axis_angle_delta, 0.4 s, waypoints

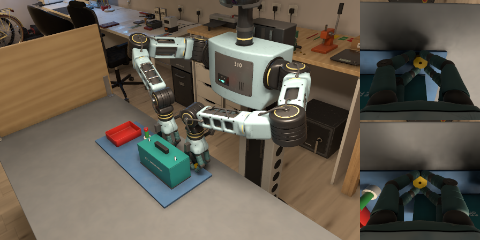R 397 -84 29, 0 0 -100, -2 100 0, 1, tips 19 -8 131, 19 10 131, -19 8 131, -19 -8 131. L 395 86 28, 0 0 -100, -2 100 0, 7, tips 19 7 130, 19 -16 129, -19 -6 130, -19 17 130. Base. Camera 916 725 753, -49 -68 -53, -78 62 -8

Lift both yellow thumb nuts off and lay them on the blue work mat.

right position: 0.0 0.0 -0.1; gripper: 0.5; thumb: 0.0 -0.1 0.0; index: 0.0 0.3 -0.1; middle: 0.0 0.0 -0.1; ring: 0.0 -0.4 -0.2
left position: 0.0 0.0 -0.1; gripper: 0.6; thumb: -0.1 -0.1 0.0; index: 0.0 0.0 0.0; middle: 0.1 0.0 0.0; ring: 0.0 0.0 0.0
